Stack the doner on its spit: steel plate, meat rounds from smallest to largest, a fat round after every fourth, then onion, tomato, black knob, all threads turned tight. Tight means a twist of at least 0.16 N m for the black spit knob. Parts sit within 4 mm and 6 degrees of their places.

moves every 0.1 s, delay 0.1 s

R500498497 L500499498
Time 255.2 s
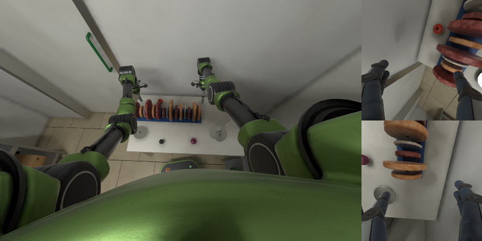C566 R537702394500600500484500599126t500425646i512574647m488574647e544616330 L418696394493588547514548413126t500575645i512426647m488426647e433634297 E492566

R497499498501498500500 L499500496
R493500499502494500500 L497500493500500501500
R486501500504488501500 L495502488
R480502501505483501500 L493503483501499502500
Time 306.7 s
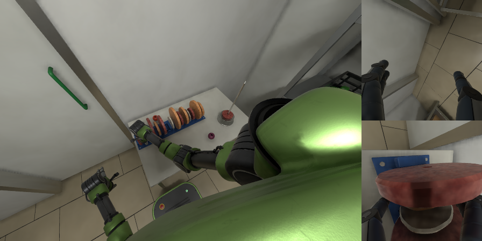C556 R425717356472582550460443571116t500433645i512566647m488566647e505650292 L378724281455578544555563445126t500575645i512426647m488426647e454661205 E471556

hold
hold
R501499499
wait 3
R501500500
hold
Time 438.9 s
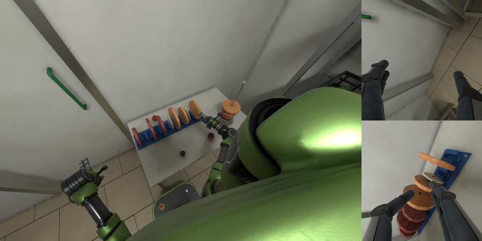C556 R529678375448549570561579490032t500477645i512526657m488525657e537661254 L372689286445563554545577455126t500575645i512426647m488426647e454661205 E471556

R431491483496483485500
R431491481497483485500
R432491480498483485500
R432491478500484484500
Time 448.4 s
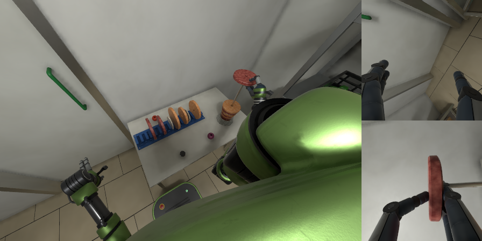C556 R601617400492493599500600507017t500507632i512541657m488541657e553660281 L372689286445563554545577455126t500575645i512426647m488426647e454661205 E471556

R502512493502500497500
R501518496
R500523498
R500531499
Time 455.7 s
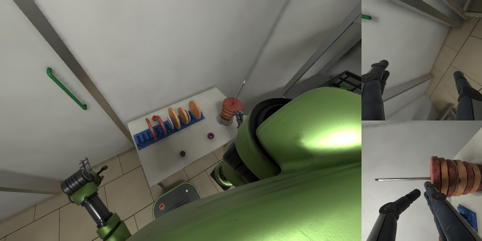C556 R603676382492492599504600509012t500484645i512514657m488511656e551661276 L372689286445563554545577455126t500575645i512426647m488426647e454661205 E471556

R498499499500499499500t500483501
R493496499499498496500t500485500
R486494500498496492500t500490500
R477491501496493487500
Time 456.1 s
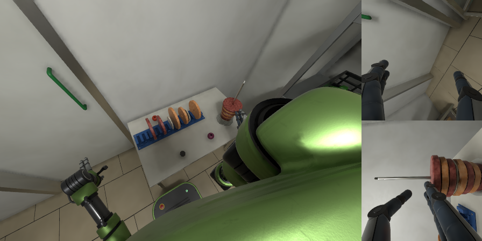C556 R601676382489493599507599508027t500468645i512514657m488511656e550661275 L372689286445563554545577455126t500575645i512426647m488426647e454661205 E471556

R470490501495491483500
R467489501494490481500
R465490500494489480500
R465492500493489480500
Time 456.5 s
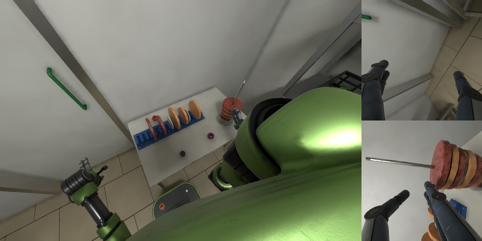C556 R589672382477504597529596503029t500466645i512514657m488511656e547661273 L372689286445563554545577455126t500575645i512426647m488426647e454661205 E471556

R464493500493488479500
R464494501493488480500
R464495501493488480500
R464496501492488480500
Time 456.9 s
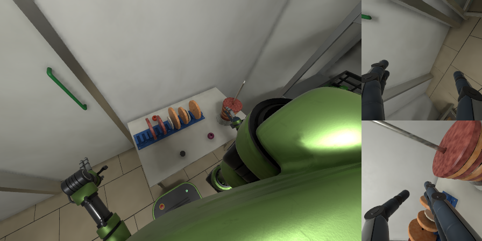C556 R578671383468516593548588501029t500466645i512514657m488511656e545662271 L372689286445563554545577455126t500575645i512426647m488426647e454661205 E471556

R464496501492488480500
R463497501492488480500
R463498501492488481500
R463499501492488481500
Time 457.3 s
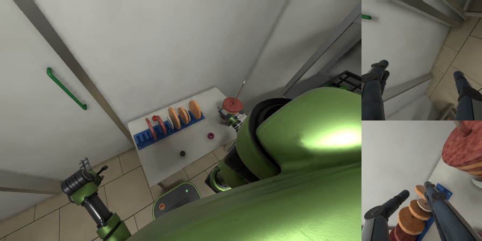C556 R566671383462533587567575501029t500466645i512514657m488511656e543662269 L372689286445563554545577455126t500575645i512426647m488426647e454661205 E471556

R464499502492488481500
R464499502492488480500
R464499502493488480500
R463499502493488480500
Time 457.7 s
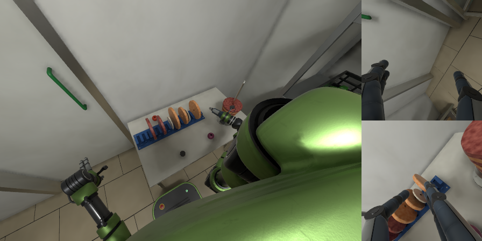C556 R554672384460549578581558505029t500466645i512514657m488511656e543662270 L372689286445563554545577455126t500575645i512426647m488426647e454661205 E471556

R463500502493488481500
R463501503493488481500
R463502504493488480500
R462502504493488480500
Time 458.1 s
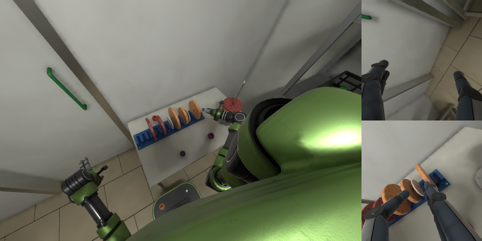C556 R542673385463563568591539513029t500466645i512514657m488511656e544662272 L372689286445563554545577455126t500575645i512426647m488426647e454661205 E471556

R462503505494489480500
R462504506494489480500
R462506507494489480500
R462507508494489479500
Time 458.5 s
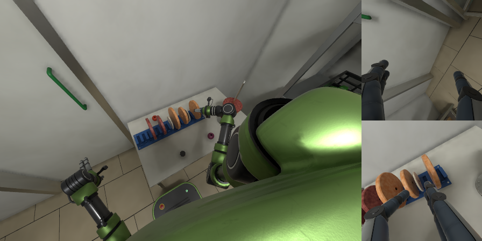C556 R529674387472576559596518523029t500466645i512514657m488511656e544661277 L372689286445563554545577455126t500575645i512426647m488426647e454661205 E471556

R462511509494489479500
R463514510494489479500
R464519511493489480500
R468526513493490481500
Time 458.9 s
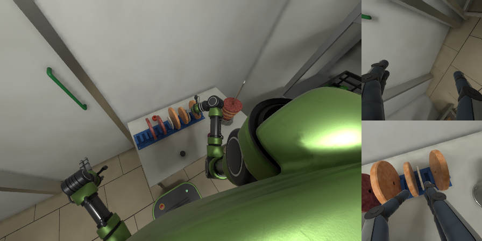C556 R517679390485585551594497534029t500466645i512514657m488511656e542660286 L372689286445563554545577455126t500575645i512426647m488426647e454661205 E471556

R472534515493491483500
R478542518
R484545518498497495500
R489543516
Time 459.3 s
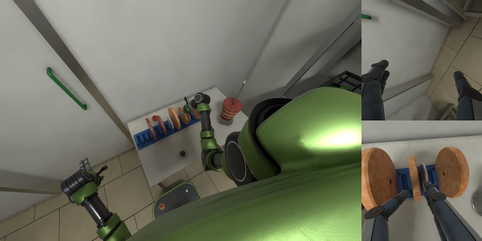C556 R509692395494589545589485542029t500466645i512514657m488511656e539658294 L372689286445564554545577455126t500575645i512426647m488426647e455661205 E471556

R491537513
R493529510
R494522508
hold
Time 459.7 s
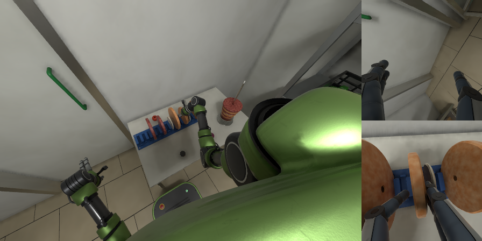C556 R506704400494589545589485542029t500466645i512514657m488511656e538657297 L372689286445563554545577455126t500575645i512426647m488426647e454661205 E471556

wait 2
R500499499
hold
Rt500503500
Rt500514502
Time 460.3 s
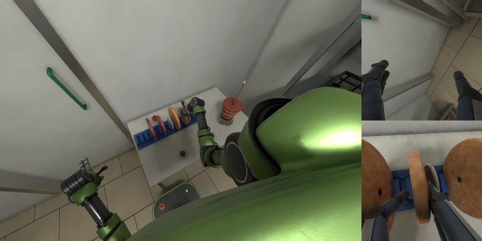C556 R506705400494589545589485542029t500467645i512514657m488511656e538657297 L372689286445563554545577455126t500575645i512426647m488426647e454661205 E471556

Rt500520497
Rt500526491
Rt500526489
Rt500525488
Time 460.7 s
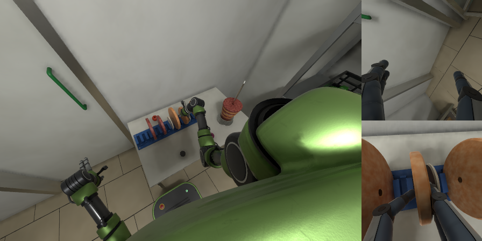C556 R506705400493589544589485543016t500483644i512517657m488514657e538657297 L372689286445563554545577455126t500575645i512426647m488426647e455661204 E471556

Rt500524488m500499500
Rt500524487
Ri500494499
Rm500495499
Rm500494499
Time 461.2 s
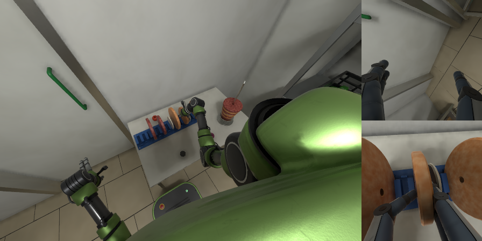C556 R505705400493589544589486543015t500485643i512517657m488517657e538657297 L372689286445563554545577455126t500575645i512426647m488426647e455661204 E471556

hold
hold
R501491498
R500481495
R501466492500501500500
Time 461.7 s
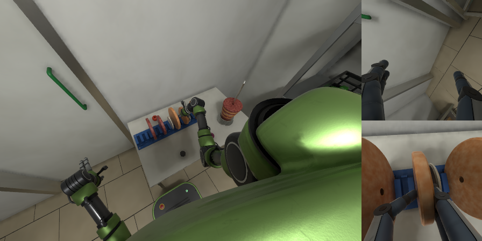C556 R505704399493590544589486543014t500486642i512517657m488517657e538657297 L372689286445564554545577455126t500575645i512426647m488426647e455661204 E471556

R503452490500501502500
R507445488499502509500
R511443487498504516500
R514446488497505521500
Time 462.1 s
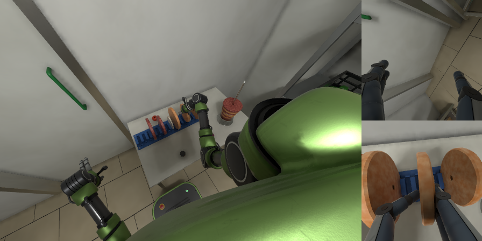C556 R507688396486589543591494541014t500490641i512522658m488521658e539657295 L372689286445563554545577455126t500575645i512426647m488426647e455661204 E471556

R518447491497506523500
R522449494497506524500
R526450496498507524500
R530451497499509524500
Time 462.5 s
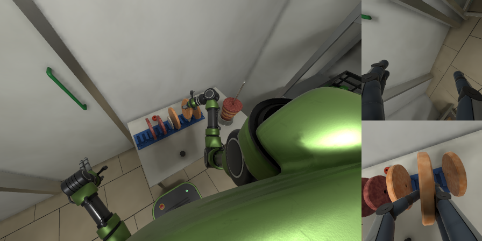C556 R513672393466585541592520535014t500491640i512523658m488522658e544657296 L372689286445563554545577455126t500575645i512426647m488426647e454661204 E471556

R534451498500510523500
R538451499500511523500
R542452500501511522500
R546453500501512522500
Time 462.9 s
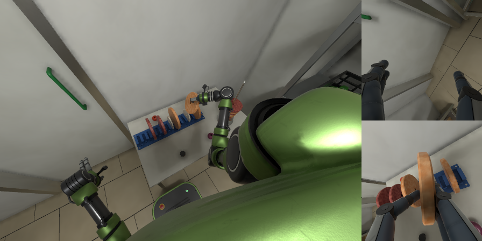C556 R526654394448572546586547522014t500492640i512524658m488523658e549657296 L372689286445563554545577455126t500575645i512426647m488426647e454661204 E471556

R548454499501513521500
R551454499501514521500
R552456498501514521500
R555457499501514521500
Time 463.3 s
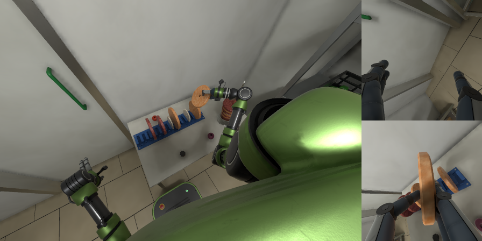C556 R540641394441561554576564511015t500492640i512524658m488524658e555656296 L372689286445563554545577455126t500575645i512426647m488426647e454661204 E471556

R556459498501514521500
R557462498501515521500
R557464498502515521500
R558467499502515520500
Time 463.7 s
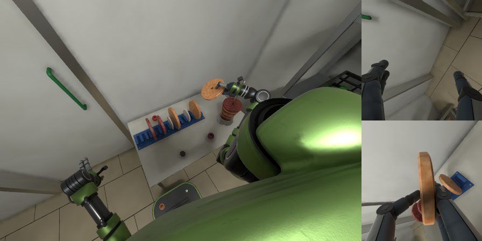C556 R559628395438546564559580500015t500493640i512524658m488524658e561655295 L372689286445563554545577455126t500575645i512426647m488426647e454661204 E471556

R559470499503514520500
R559474500503514521500
R558478501504513521500
R556484504504513522500t500516489
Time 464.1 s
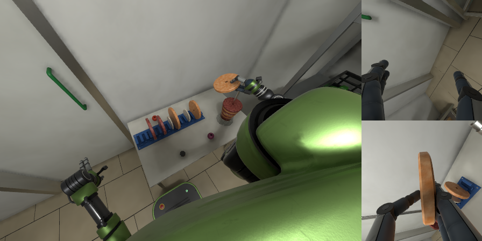C556 R578619396440530574539592494015t500493639i512525658m488524658e566654295 L372689286445563554545577455126t500575645i512426647m488426647e454661205 E471556

R555489506504513522500t500518488
R552497509504512521500t500519488
R548502510504512520500t500519488m500485498
R539505509504510517500t500518488i500486498m500484498
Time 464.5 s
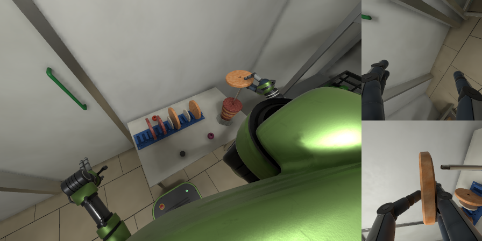C556 R596617399445513583515599494015t500495639i512527658m488526658e570653295 L372689286445563554545577455126t500575645i512426647m488426647e454661205 E471556

R529506507503508513500i500484498m500483498
R516504504502505508500
hold
hold
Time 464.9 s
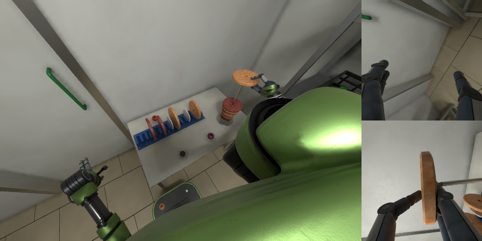C556 R604619402450505587502600496015t500495638i512527658m488527658e571653295 L372689286445563554545577455126t500575645i512426647m488426647e454661204 E471556

hold
R499498498501500500500
hold
hold
R500501497504500500500
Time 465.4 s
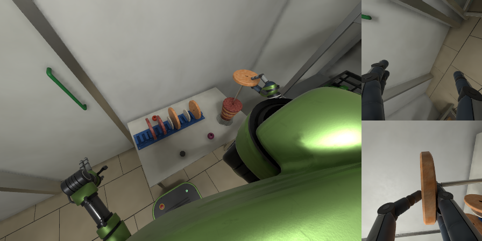C556 R604619402451505587502600496015t500495638i512527658m488527658e571653295 L372689286445563554545577455126t500575645i512426647m488426647e454661205 E471556

R500505496506500500500
R500512496506500500500
R500518497505500500500
R499523498
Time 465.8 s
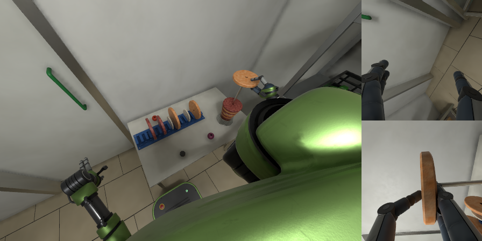C556 R604623401451500587502600501015t500495638i512527658m488527658e570653294 L372689286445563554545577455126t500575645i512426647m488426647e454661205 E471556

R499529498
R499540499
R500552498
R500562499
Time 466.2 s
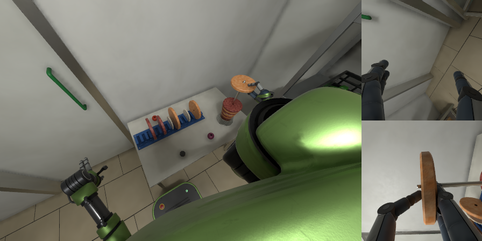C556 R604635401451499587502600503015t500495638i512527658m488527658e570653294 L372689286445563554545577455126t500575645i512426647m488426647e454661205 E471556

R500567498
R499567498
R499563498
R499552498
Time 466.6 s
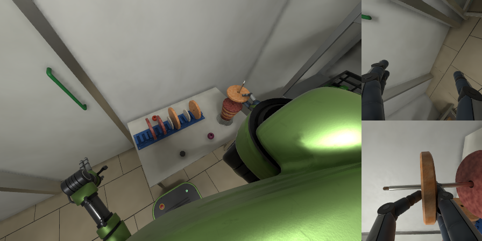C556 R604658401451498587502600503015t500495638i512527658m488527658e572652296 L372689286445563554545577455126t500575645i512426647m488426647e454661205 E471556

R499539499
R499529499
R499522499
R499514498
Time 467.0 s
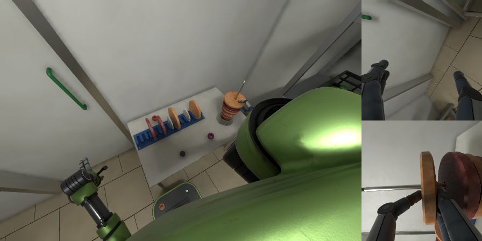C556 R604670401451499587502600503015t500495638i512527658m488527658e577648300 L372689286445563554545577455126t500575645i512426647m488426647e454661205 E471556

hold
hold
hold
hold
Rt500490501i500499500m500499500
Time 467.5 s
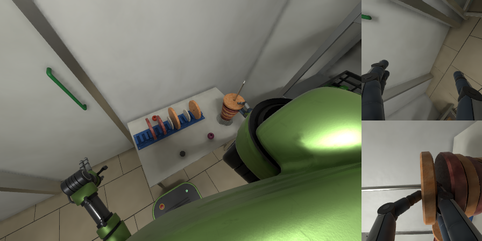C556 R604672401451499587502600502015t500495638i512527658m488527658e578647301 L372689286445563554545577455126t500575645i512426647m488426647e454661205 E471556

Rt500487500i500499500m500499500
Rt500488499m500499500
Rt500488499i500499500m500499500
Rt500499500m500499500
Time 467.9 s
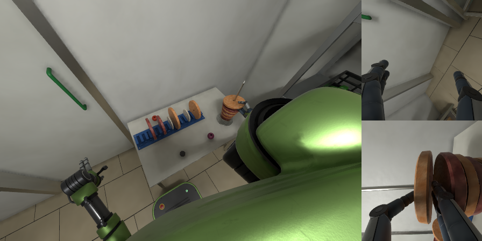C556 R604672401451499587502600503029t500482638i512529658m488528658e578647301 L372689286445563554545577455126t500575645i512426647m488426647e454661205 E471556

Rt500505501
hold
hold
hold
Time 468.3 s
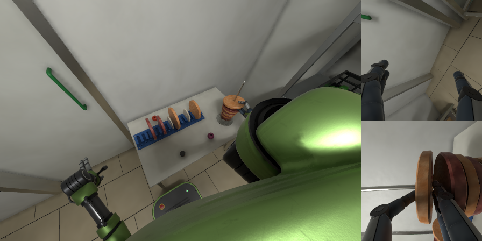C556 R604672401451499587502600503026t500487639i512530658m488529658e578647301 L372689286445563554545577455126t500575645i512426647m488426647e454661205 E471556

R504499491
R508499483
R513500474
R516500470500500500500
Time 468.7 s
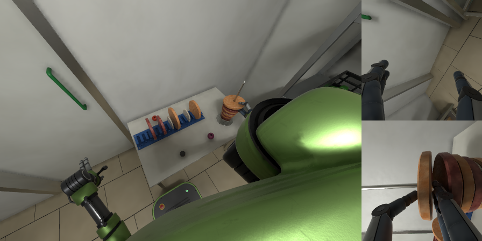C556 R607672397451499587502600503026t500487639i512530658m488530658e578648299 L372689286445563554545577455126t500575645i512426647m488426647e454661204 E471556

R516501468
R516502469
R514502472t500502500
R512502477
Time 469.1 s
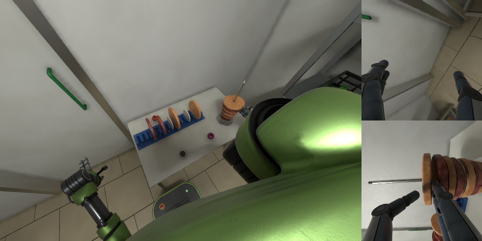C556 R612673388451499587502600502025t500487639i512529658m488529658e579649295 L372689286445563554545577455126t500575645i512426647m488426647e454661205 E471556

R507501485
R503500492t500499502
Rt500495504
Rt500493505
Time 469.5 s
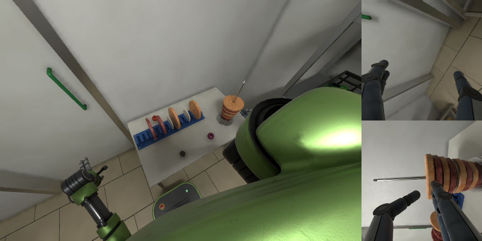C556 R614674384451499587502600502023t500487641i512528658m488527658e580649294 L372689286445563554545577455126t500575645i512426647m488426647e454661205 E471556

Rt500493504
Rt500495503
R498500497500500499500
R492503492500499495500
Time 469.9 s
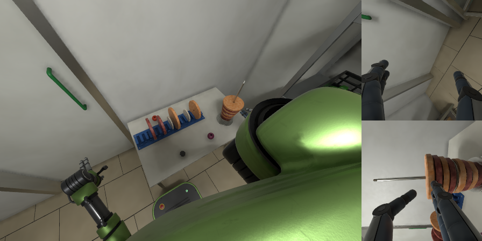C556 R614674384451499587502600502030t500480645i512528658m488527658e580649294 L372689286445563554545577455126t500575645i512426647m488426647e454661205 E471556

R484507486499497491500
R473511480498495486500
R465513478498494482500
R458513480498493479500
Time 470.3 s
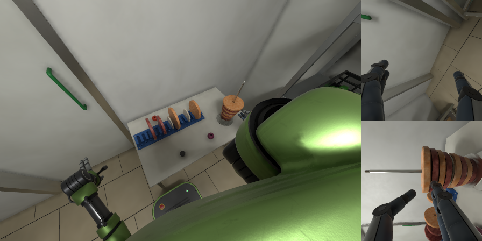C556 R607677379447507585516599501031t500480645i512528658m488527658e574653289 L372689286445563554545577455126t500575645i512426647m488426647e454661205 E471556

R454511484498492478500
R450509490498491478500
R449506494498490478500
R447504499499489478500
